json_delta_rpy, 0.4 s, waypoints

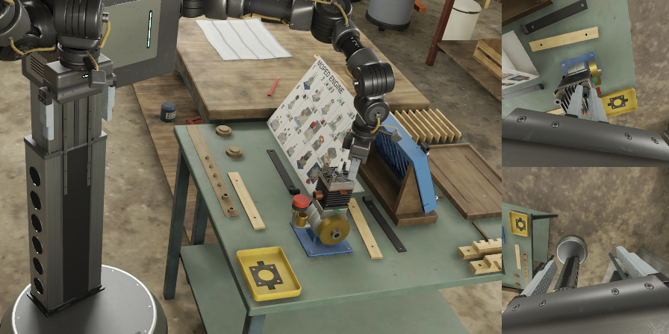R 477 -352 1391, 0 0 -100, 0 -100 0, 110. L 604 417 1049, 0 0 -100, 53 -85 0, 12. Base. Camera 1392 -956 2086, -52 63 -57, 69 71 15

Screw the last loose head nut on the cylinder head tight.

{"right": {"position": {"x": -0.1, "y": 0.0, "z": 0.1}}, "left": {"position": {"x": 0.2, "y": 0.1, "z": -0.2}, "rotation": {"roll": 0.0, "pitch": 0.0, "yaw": -10.5}, "grip": 0.00}, "base": {"forward": 0.1, "left": 0.0, "turn_left": 0.0}}
